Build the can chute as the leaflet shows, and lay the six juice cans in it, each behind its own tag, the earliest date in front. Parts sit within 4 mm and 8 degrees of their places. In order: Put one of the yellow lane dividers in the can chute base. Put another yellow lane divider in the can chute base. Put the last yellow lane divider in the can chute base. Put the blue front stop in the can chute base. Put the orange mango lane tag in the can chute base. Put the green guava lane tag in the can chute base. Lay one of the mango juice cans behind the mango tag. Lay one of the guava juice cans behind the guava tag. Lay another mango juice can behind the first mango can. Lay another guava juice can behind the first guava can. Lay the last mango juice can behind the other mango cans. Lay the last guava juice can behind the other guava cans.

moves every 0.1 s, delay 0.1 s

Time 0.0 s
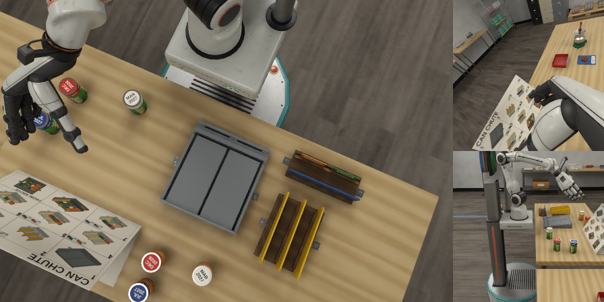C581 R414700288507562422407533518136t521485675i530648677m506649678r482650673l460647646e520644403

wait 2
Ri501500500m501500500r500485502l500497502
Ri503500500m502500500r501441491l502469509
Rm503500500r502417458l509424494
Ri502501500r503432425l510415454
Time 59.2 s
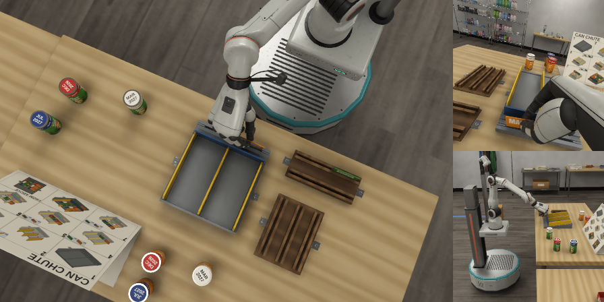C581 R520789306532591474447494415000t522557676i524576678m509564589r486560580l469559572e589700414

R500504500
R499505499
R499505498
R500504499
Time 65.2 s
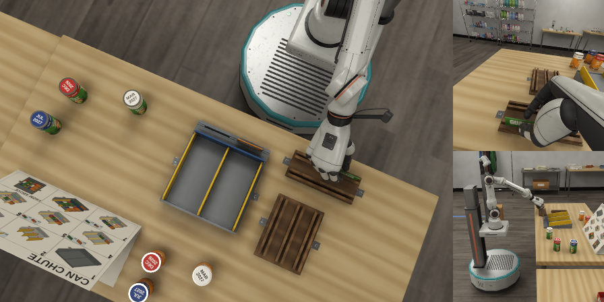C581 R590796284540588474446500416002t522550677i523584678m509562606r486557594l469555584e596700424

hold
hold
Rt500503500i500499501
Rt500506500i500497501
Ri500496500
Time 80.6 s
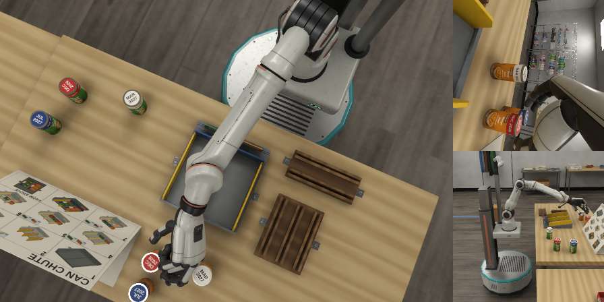C581 R462777223428559465542498409075t521518676i533614678m509614678r486557594l469555585e549708356

hold
hold
R500499501500500500500
hold
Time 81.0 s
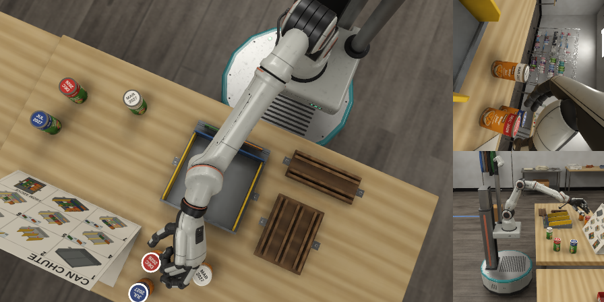C581 R461777222426556463545500410075t521518676i533614678m509614678r486557594l469555585e549708356

hold
R497504501t500503500i500497500m500498500
R493510500t500506500i500495500m500495500
R489521498i500495500
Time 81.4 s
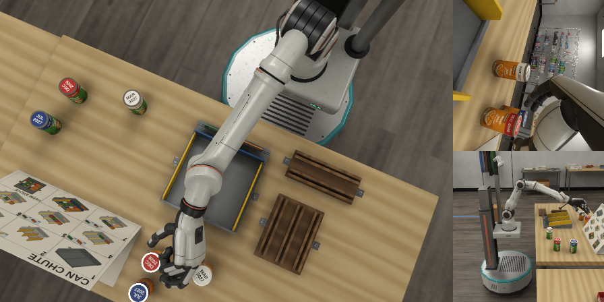C581 R460778222426556463544500410072t521520676i533613678m509613678r486557594l469555585e549709355

R488526497t500504500i500495500m500495500
R490525498t500504500i500495500m500495500
R495515499i500495500m500495500
R498506500t500503500i500495500m500495500
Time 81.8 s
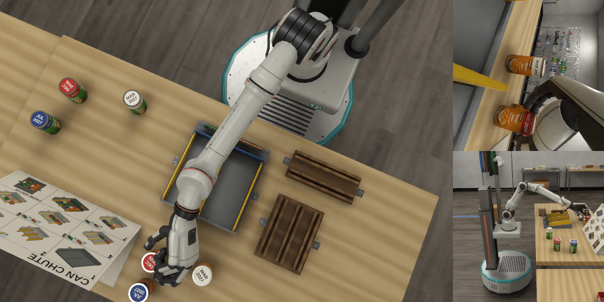C581 R456789221426556463544500410059t521526676i533606678m509606678r486557594l469555585e544712351

Rt500503500i500495500m500496500
Rt500504500i500495500m500496500
Ri500495500m500501500
Rt500504500i500499500m500501500
Ri500498499m500498499r500500499l501500499
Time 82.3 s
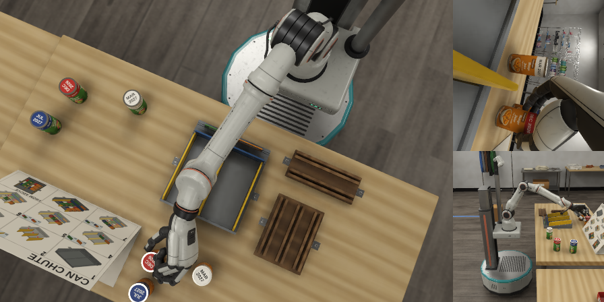C581 R456790220426556463545500410050t522529676i533600678m509602678r486557594l469555585e544712350

Rt501512498i499494498m500493498r500500496l501501497
R501499501t501520496i499489498m500489498l501501496
R501497501t502521496i499489498m500490498r500500496l501501496
R501493501t502522495i499488497m500489497r500500496l501501496
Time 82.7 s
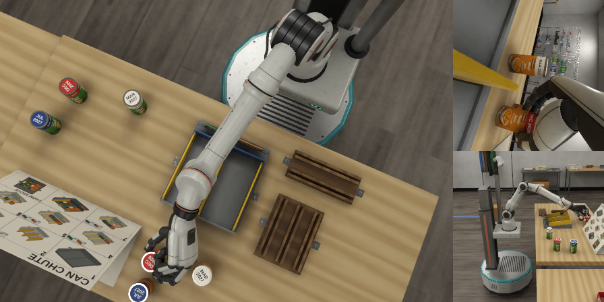C581 R455790220426556463545500410047t522531676i533599678m509600677r486557591l470556582e544712350

R501486502500500499500i499488497r500500496
R503478504499501497500t501522495r500501496l500501497
R509472512498502492500r500501496l500501497
R516468520498504486500
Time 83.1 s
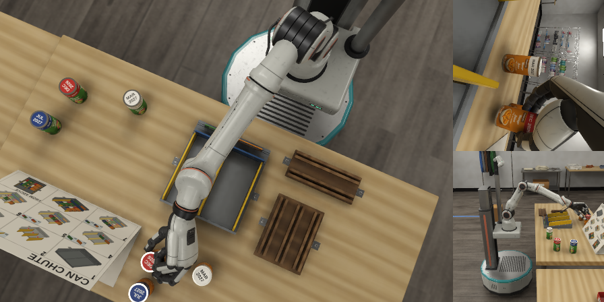C581 R456785221427558463544499410046t522531676i534598678m509600678r486557586l470557578e545711352

R520469526498505483500r499501496l500501497
R521474528498505482500
R521478527499505482500r500501497l500501497
R520480527499505482500r500502498
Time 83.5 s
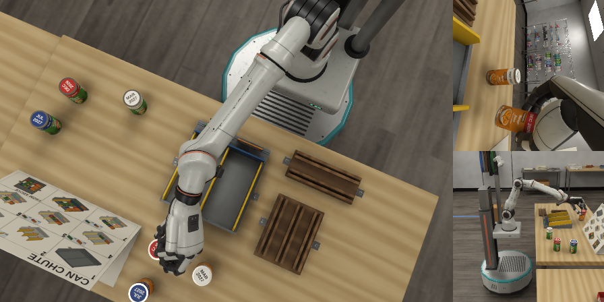C581 R465773231440572465537486408046t522531676i534598678m509600678r486558581l469559574e551706362

R520481527498505481500
R520482527498505481500
R519483526499506481500
R519484525499505482500
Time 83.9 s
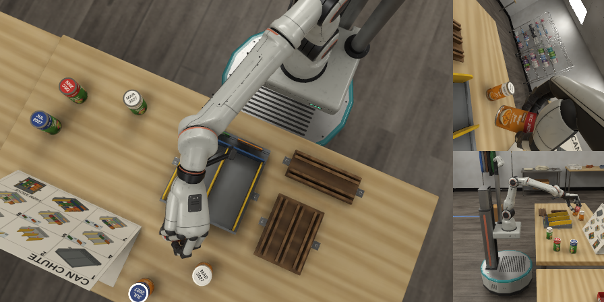C581 R474766243459585467524475406046t522531676i534598678m509600677r486560580l469559572e557702371

R519486525498505482500
R519486525498505482500
R519487526499505481500
R519489527499505481500
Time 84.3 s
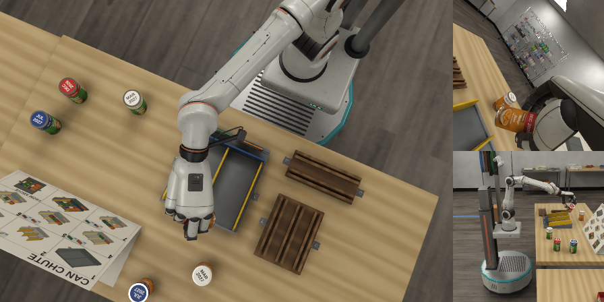C581 R483760253479592467509468406046t522531676i534598678m509600677r486560580l469560572e562701378

R520492527498505481500
R520494527498505481500
R521498528499505482500
R521504529499504482500
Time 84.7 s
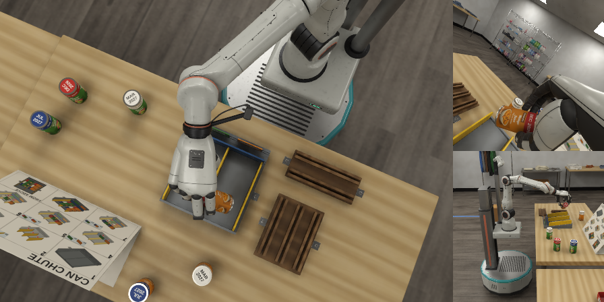C581 R493757265502593464492465407046t522531676i534598678m509600677r486560580l469560572e568700384

R521512528498504481500
R519521525498505481500
R514531520499505481500
R509537514499504482500
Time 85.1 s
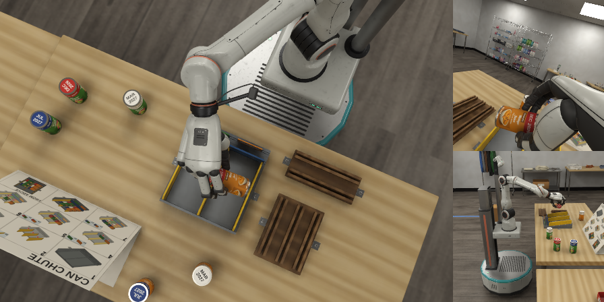C581 R503762276524589460475466409046t522531676i534598678m509600677r486560580l469560572e575700389

R504536508499503485500
R501526504499502490500
R501517502500501494500
R500510501500501497500
